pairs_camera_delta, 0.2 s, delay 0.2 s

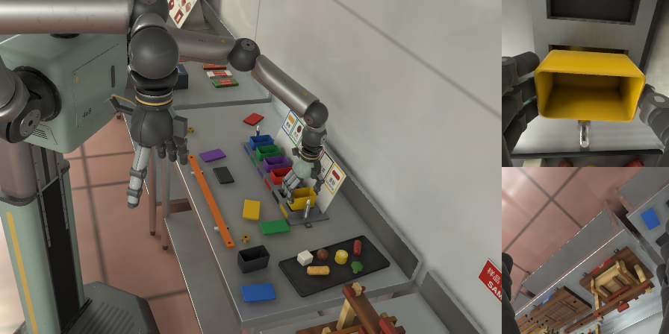R -173 14 899, -11 81 58, 32 -53 79, 126, tips 0 -75 145, 23 74 147, 0 74 147, -23 74 147. L 170 88 1669, -11 81 58, 93 -12 34, 81, tips 0 53 145, 23 -46 147, 0 -46 147, -23 -46 147. Base. Camera 1101, 11 -81 -58

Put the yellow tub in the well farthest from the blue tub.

R: position x=+0 y=+0 z=+0 | L: position x=-1 y=+9 z=+6 rotation rx=+0.1 ry=+0.0 rz=+0.0 grip=-15 thumb thumb_x=+0 thumb_y=-11 thumb_z=+0 index index_x=+0 index_y=+6 index_z=+0 middle middle_x=+0 middle_y=+7 middle_z=+0 ring ring_x=+0 ring_y=+7 ring_z=+0 | base forward=+0 left=+0 turn_left=+0.0
